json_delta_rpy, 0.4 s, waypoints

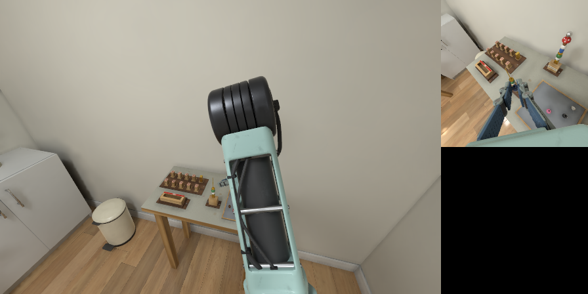R 578 -46 193, 63 32 -71, 45 -90 0, 15. Base. Camera 7 113 753, 83 -21 -52, -25 -97 0

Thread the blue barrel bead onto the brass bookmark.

{"arm": {"position": {"x": 18.5, "y": 23.8, "z": 30.3}, "rotation": {"roll": 0.1, "pitch": -0.2, "yaw": 0.0}, "grip": 0.07}, "base": {"forward": -0.1, "left": 0.0, "turn_left": 0.0}}
